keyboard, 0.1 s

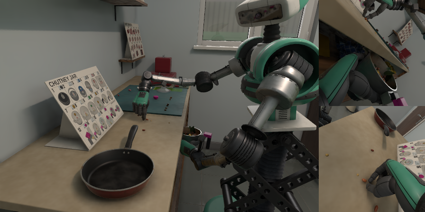R -71 428 1085, 0 100 0, -21 0 -98, 0, tips 16 38 124, 16 56 125, 7 43 74, -10 40 66, -22 39 60. L 176 524 1039, 36 6 93, 93 0 -36, 96, tips 11 8 124, 21 -112 120, 3 -107 125, -13 -103 122, -28 -101 104. Base. Camera 1244, 1 32 95, 100 -3 0

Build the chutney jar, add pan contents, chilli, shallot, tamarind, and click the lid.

L> x9
